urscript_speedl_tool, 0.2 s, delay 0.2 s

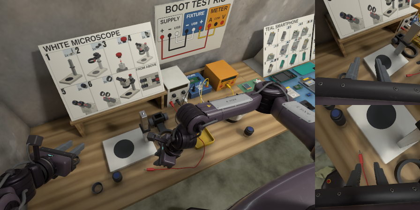R -10 683 287, -41 91 6, 11 -1 99, 29. L -283 533 270, 18 59 79, 98 0 -22, 35. Base. Camera 762, -1 77 64, 100 1 0

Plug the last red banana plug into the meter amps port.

speedl(in_tool([0.000, -0.004, 0.001, 0.00, 0.00, -0.02]), a=5) # right
rq_move(187) # right
speedl(in_tool([0.000, 0.000, 0.000, 0.00, 0.00, 0.00]), a=5) # left
rq_move(175) # left
set_base([0.000, 0.000, 0.00])
